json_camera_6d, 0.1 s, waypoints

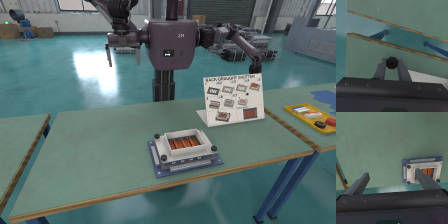R -192 -217 767, -3 84 54, 97 -12 23, 110. L 618 -135 1351, -3 84 54, 43 50 -75, 26. Base. Camera 1449, 3 -84 -54
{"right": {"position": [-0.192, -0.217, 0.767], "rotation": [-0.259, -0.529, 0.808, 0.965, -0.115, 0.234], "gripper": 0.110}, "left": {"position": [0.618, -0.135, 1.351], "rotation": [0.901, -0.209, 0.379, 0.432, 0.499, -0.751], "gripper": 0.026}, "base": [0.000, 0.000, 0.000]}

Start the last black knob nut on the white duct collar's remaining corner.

{"right": {"position": [-0.192, -0.217, 0.767], "rotation": [-0.258, -0.528, 0.809, 0.966, -0.116, 0.233], "gripper": 0.110}, "left": {"position": [0.661, -0.126, 1.289], "rotation": [0.908, -0.196, 0.369, 0.417, 0.497, -0.761], "gripper": 0.000}, "base": [0.000, 0.000, 0.001]}
